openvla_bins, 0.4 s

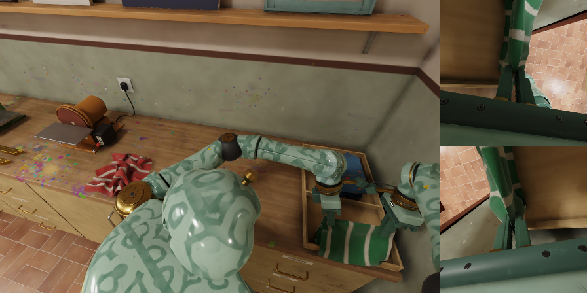R 498 259 621, -7 87 49, 26 -46 85, 7. L 350 232 646, 25 89 38, -35 45 -82, 8. Base. Camera 738, -1 -73 -68

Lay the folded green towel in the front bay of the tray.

137 126 163 142 130 126 17 137 125 163 141 127 122 12 128 128 128
